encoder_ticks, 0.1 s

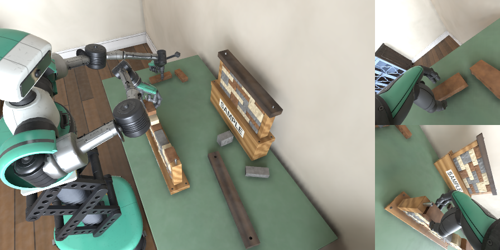R joints 104 -1 -101 89 69 -94 83, 438 87 986, -13 -32 -94, 99 1 -14, 38, tips 15 20 124, 23 74 125, 6 73 125, -10 42 56, -22 42 51. L joints 76 34 -84 41 47 -84 108, 604 454 841, 0 0 -100, 6 -100 0, 55, tips 15 -11 124, 23 -82 126, 6 -81 126, -10 -41 66, -22 -39 60. Torso joints 287. Base. Camera 277 -719 1837, 25 58 -78, 92 -40 0
3227,2035,895,3064,2834,975,2989,38,15,20,124,23,74,125,6,73,125,-10,42,56,-22,42,51,2908,2435,1089,2517,2581,1089,3273,55,15,-11,124,23,-82,126,6,-81,126,-10,-41,66,-22,-39,60,287,0,0,2048

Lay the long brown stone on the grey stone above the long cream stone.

3223,2034,893,3063,2828,980,2994,23,18,57,111,21,54,120,5,55,119,-10,43,56,-21,42,51,2892,2414,1090,2482,2577,1112,3273,46,15,-15,124,23,-77,126,6,-75,126,-10,-41,65,-21,-39,59,287,0,0,2048
